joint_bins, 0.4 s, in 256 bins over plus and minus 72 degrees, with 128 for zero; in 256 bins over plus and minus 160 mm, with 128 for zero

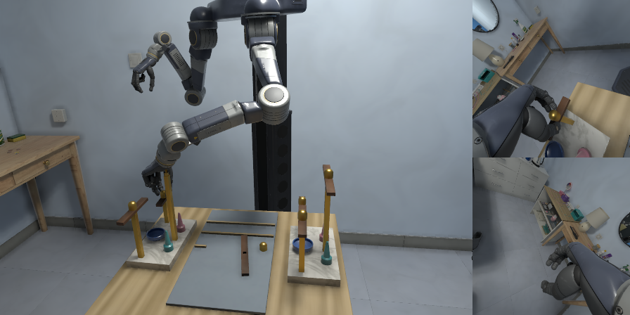R joints 86 31 -45 135 48 -113 -2, 330 -329 394, 0 0 -100, 100 0 0, 30, tips 15 24 125, 24 70 126, 7 69 125, -10 40 66, -21 39 59. L joints 57 50 -91 68 88 -59 -72, 486 204 133, 0 1 -100, -28 96 1, 27, tips 15 -26 124, 24 -67 125, 7 -69 125, -10 -42 58, -22 -41 53. Torso joints 740. Base. Camera 803 1185 605, -49 -80 -34, -84 54 -5

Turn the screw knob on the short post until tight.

128 128 128 128 128 128 128 81 128 128 128 128 128 128 128 128 128 128 128 128 128 128 128 151 111 116 157 61 149 225 75 128 129 128 128 128 128 128 128 128 128 128 130 128 128 130 128 128 128 128
